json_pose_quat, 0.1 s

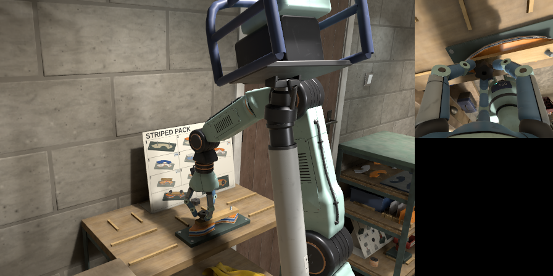R 368 -11 926, -1 0 -100, -80 -60 1, 36, tips 0 -26 146, 22 13 147, -22 13 146. Base. Camera -340 767 1480, 64 -72 -27, -74 -67 2
{"arm": {"position": [0.368, -0.011, 0.926], "rotation": [0.003, 0.894, -0.447, -0.005], "gripper": 0.036, "thumb": [0.000, -0.026, 0.146], "index": [0.022, 0.013, 0.147], "middle": [-0.022, 0.013, 0.146]}, "base": [0.000, 0.000, 0.000]}

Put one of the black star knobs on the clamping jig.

{"arm": {"position": [0.368, -0.011, 0.925], "rotation": [0.001, 0.979, -0.206, -0.004], "gripper": 0.038, "index": [0.024, 0.014, 0.147], "middle": [-0.023, 0.014, 0.146]}}
